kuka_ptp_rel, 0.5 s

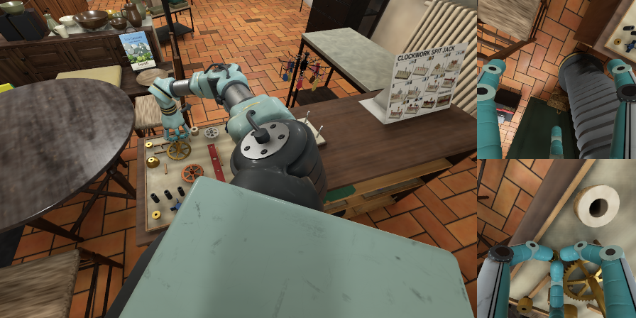R joints 61 59 -79 59 -119 82 25, 495 -550 15, 1 0 -100, -66 75 -1, 12, tips 0 -14 133, 12 7 133, -12 7 133. L joints 112 20 -93 91 -107 115 -57, 487 57 375, 0 0 -100, 0 -100 0, 142, tips 0 82 147, 71 -41 147, -71 -41 147. Torso joints 386. Base. Head -71 53. Camera 50 -72 652, 19 -57 -80, -95 -33 0

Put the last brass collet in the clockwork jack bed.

R: PTP_REL {A1 2.70, A2 1.77, A3 -0.67, A4 3.18, A5 -1.05, A6 2.99, A7 -0.08}
R: GRIP(25.8)
R: SET_thumb({thumb_x 0.0, thumb_y -7.8, thumb_z 0.3})
R: SET_index({index_x 3.2, index_y 1.9, index_z -0.2})
R: SET_middle({middle_x -6.0, middle_y 3.4, middle_z -0.5})
L: PTP_REL {A1 0.01, A2 0.17, A3 0.06, A4 0.24, A5 0.01, A6 -0.02, A7 0.09}
